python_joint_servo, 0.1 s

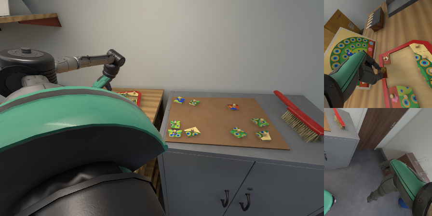R joints 109 96 -60 138 -82 94 -138, 319 -300 1205, 0 0 -100, 100 0 0, 96, tips 15 -12 123, 21 106 124, 4 106 125, -13 107 122, -28 104 102. L joints 68 112 -82 76 75 -101 130, 105 756 989, 1 -1 -100, 97 -25 1, 1, tips 15 -33 124, 16 -56 126, 6 -44 67, -10 -41 59, -22 -40 54. Torso joints 290. Base. Head 60 35. Camera 78 77 1360, 36 71 -60, 86 -50 -7
right.servo_j([1.907, 1.682, -1.047, 2.408, -1.439, 1.637, -2.403])
right.gripper.move(0.096)
right.move_thumb(0.015, -0.012, 0.123)
right.move_index(0.021, 0.106, 0.124)
right.move_middle(0.004, 0.106, 0.125)
right.move_ring(-0.013, 0.107, 0.122)
right.move_little(-0.028, 0.104, 0.102)
left.servo_j([1.196, 1.956, -1.424, 1.331, 1.317, -1.762, 2.263])
left.gripper.move(0.001)
left.move_thumb(0.015, -0.033, 0.124)
left.move_index(0.016, -0.056, 0.126)
left.move_middle(0.006, -0.044, 0.067)
left.move_ring(-0.010, -0.041, 0.059)
left.move_little(-0.022, -0.040, 0.054)
torso.move(0.290)
base.move(0.000, 0.000, 0.000)
head.move(1.049, 0.606)

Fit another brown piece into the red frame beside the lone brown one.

right.servo_j([1.907, 1.683, -1.047, 2.407, -1.439, 1.637, -2.404])
left.servo_j([1.188, 1.919, -1.466, 1.219, 1.349, -1.749, 2.290])
left.gripper.move(0.000)
left.move_thumb(0.016, -0.038, 0.123)
left.move_index(0.017, -0.050, 0.124)
left.move_ring(-0.010, -0.041, 0.060)
left.move_little(-0.021, -0.040, 0.054)
head.move(1.048, 0.606)
